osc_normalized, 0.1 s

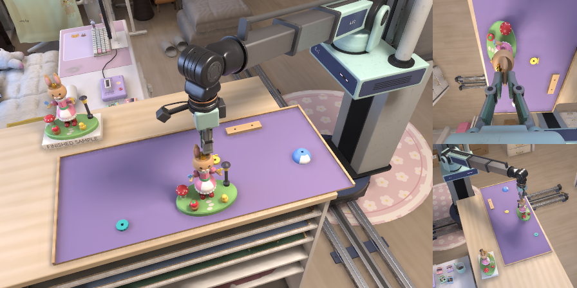R 751 447 1051, 1 0 -100, -3 -100 0, 11. Base. Camera 879 1042 1669, -17 -68 -71, -96 29 -4

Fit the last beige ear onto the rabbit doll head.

[0.000, 0.000, 0.000, 0.000, 0.000, 0.000, 0.53, 0.000, 0.000, 0.000]
